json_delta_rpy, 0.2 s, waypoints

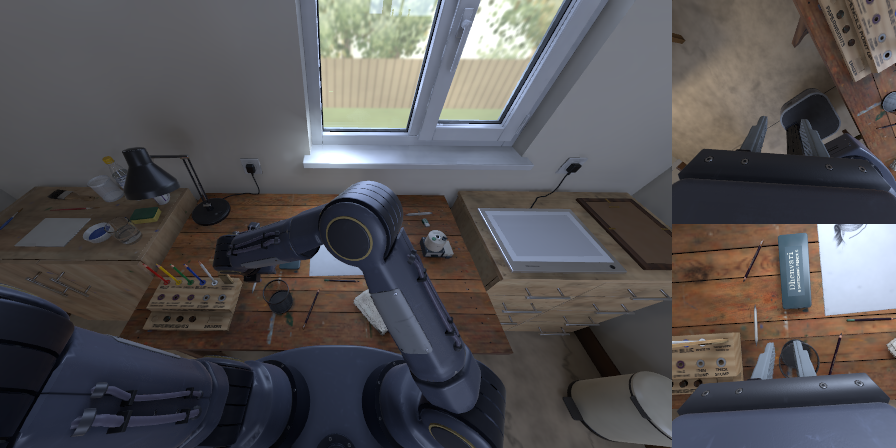R 379 219 169, 35 0 -94, 1 -100 0, 26. L 30 472 282, 0 0 -100, 76 -64 0, 47. Base. Head 0 50. Camera 48 4 780, 64 0 -77, 0 -100 0

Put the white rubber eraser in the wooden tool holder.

{"right": {"position": {"x": 25.9, "y": -61.5, "z": 5.3}, "rotation": {"roll": 0.0, "pitch": 0.1, "yaw": 0.5}, "grip": 0.28}, "left": {"position": {"x": 0.4, "y": -1.6, "z": 0.8}, "rotation": {"roll": 0.1, "pitch": 0.0, "yaw": 0.0}}}
